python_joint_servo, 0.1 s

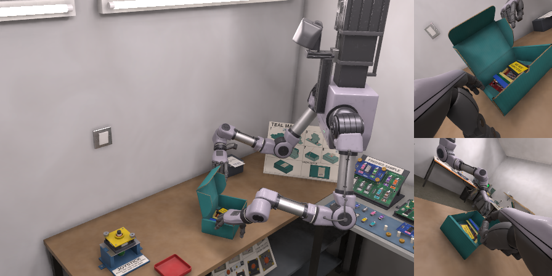R joints 27 -4 84 56 -104 -74, 514 -64 133, -2 34 -94, -7 94 34, 0, tips 32 78 95, 26 110 121, 5 40 64, -11 38 59, -27 36 54. L joints -6 20 111 46 -61 -25, 461 269 72, 12 -20 -97, -85 49 -20, 86, tips 15 4 124, 25 -98 125, 5 -97 125, -15 -97 121, -38 -94 107. Torso joints 602. Base. Camera 476 1695 1119, 6 -91 -40, -100 -8 2
right.servo_j([0.463, -0.066, 1.465, 0.976, -1.813, -1.300])
right.gripper.move(0.000)
right.move_thumb(0.032, 0.078, 0.095)
right.move_index(0.026, 0.110, 0.121)
right.move_middle(0.005, 0.040, 0.064)
right.move_ring(-0.011, 0.038, 0.059)
right.move_little(-0.027, 0.036, 0.054)
left.servo_j([-0.101, 0.357, 1.930, 0.805, -1.067, -0.436])
left.gripper.move(0.086)
left.move_thumb(0.015, 0.004, 0.124)
left.move_index(0.025, -0.098, 0.125)
left.move_middle(0.005, -0.097, 0.125)
left.move_ring(-0.015, -0.097, 0.121)
left.move_little(-0.038, -0.094, 0.107)
torso.move(0.602)
base.move(0.000, 0.000, 0.000)

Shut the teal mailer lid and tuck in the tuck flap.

right.servo_j([0.413, -0.065, 1.471, 0.969, -1.792, -1.337])
right.move_index(0.027, 0.110, 0.121)
right.move_ring(-0.012, 0.037, 0.060)
left.servo_j([-0.092, 0.338, 1.919, 0.771, -1.094, -0.433])
left.gripper.move(0.084)
left.move_index(0.024, -0.092, 0.126)
left.move_little(-0.038, -0.095, 0.107)
